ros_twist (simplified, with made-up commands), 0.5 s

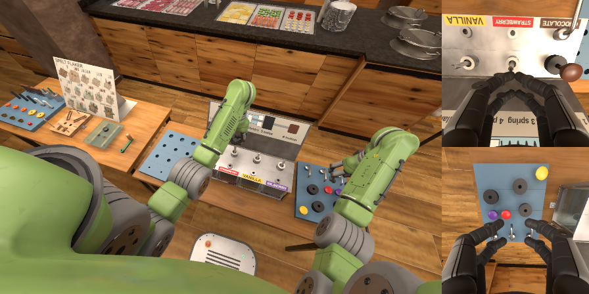R 494 -369 195, 0 0 -100, -4 100 0, 34, tips 18 -26 146, 18 24 145, -18 24 145, -18 -24 145. L 542 82 225, 0 0 -100, 4 100 0, 0, tips 18 6 146, 18 -8 147, -18 -7 147, -18 7 147. Base. Camera 103 18 835, 52 16 -84, 28 -96 0

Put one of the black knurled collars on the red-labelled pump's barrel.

right_twist: {linear: {x: -0.010, y: 0.060, z: -0.197}, angular: {x: 0.00, y: 0.00, z: 0.34}}
right_gripper: {position: 0.044}
right_thumb: {thumb_x: 0.000, thumb_y: -0.004, thumb_z: 0.002}
right_index: {index_x: 0.000, index_y: 0.009, index_z: 0.001}
right_middle: {middle_x: 0.000, middle_y: 0.009, middle_z: 0.001}
right_ring: {ring_x: 0.000, ring_y: -0.009, ring_z: 0.001}
left_twist: {linear: {x: -0.041, y: 0.251, z: 0.041}, angular: {x: 0.00, y: 0.00, z: 0.00}}
left_gripper: {position: 0.044}
left_thumb: {thumb_x: 0.000, thumb_y: 0.045, thumb_z: 0.002}
left_index: {index_x: 0.000, index_y: -0.041, index_z: 0.000}
left_middle: {middle_x: 0.000, middle_y: -0.041, middle_z: 0.000}
left_ring: {ring_x: 0.000, ring_y: 0.041, ring_z: 0.000}
cmd_vel: {linear: {x: 0.000, y: 0.000}, angular: {z: 0.000}}
